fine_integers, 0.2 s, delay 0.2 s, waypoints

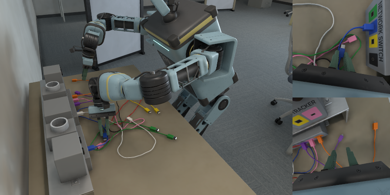R 537 -213 106, 31 -5 -95, -16 -99 0, 32. L 539 201 25, 9 41 -91, 98 -21 1, 16. Base. Camera 677 968 680, -34 -78 -53, -92 40 0
53696,-21264,10557,30649,-2463,4893,3168,53859,20056,2475,-21985,-17796,-4951,1579,0,0,0

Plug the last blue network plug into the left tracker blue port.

53665,-21235,10614,30614,-2577,4850,3168,54117,20911,5274,-21870,-17900,-4861,767,-29,18,1
